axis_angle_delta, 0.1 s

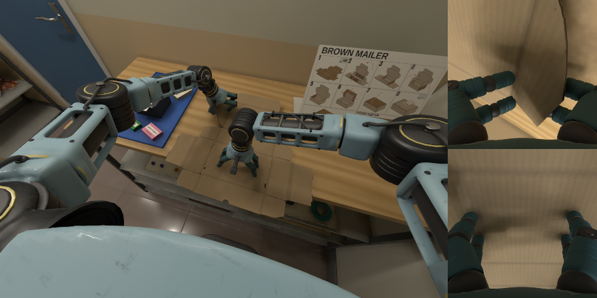R 404 53 874, 0 0 -100, 1 100 0, 112, tips 18 -66 131, 19 66 131, -19 66 131, -19 -66 131. L 659 166 882, 30 -39 -87, -15 88 -44, 19, tips 19 20 107, 19 -15 106, -19 -15 106, -19 16 106. Base. Head 17 57. Camera 118 21 1425, 52 15 -84, 29 -96 0

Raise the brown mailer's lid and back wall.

right position: 0.0 -0.2 -1.0; rotation: -0.62 0.32 0.72 0.5; gripper: 10.1; thumb: 0.0 0.1 0.1; index: 0.0 -0.4 0.2; middle: 0.0 -0.4 0.1; ring: 0.0 0.5 0.2
left position: -0.1 0.1 0.1; rotation: -0.09 -0.79 -0.60 3.3; gripper: 0.2; thumb: 0.0 -0.8 -0.7; index: 0.0 1.2 -1.0; middle: 0.0 1.2 -1.0; ring: 0.0 -1.2 -1.0
base: 0.0 0.0 0.0
head: -0.1 0.0
